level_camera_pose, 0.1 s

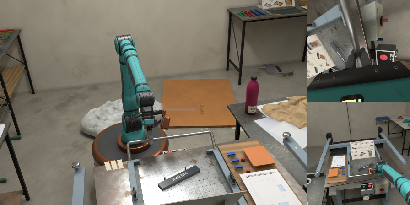R -73 1013 1373, 8 85 -53, -13 53 84, 16. Base. Camera 1090, -3 49 87, 100 6 0
R482753593508585447487553584016 B500500500

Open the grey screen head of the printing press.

R482749593509584446487555583000
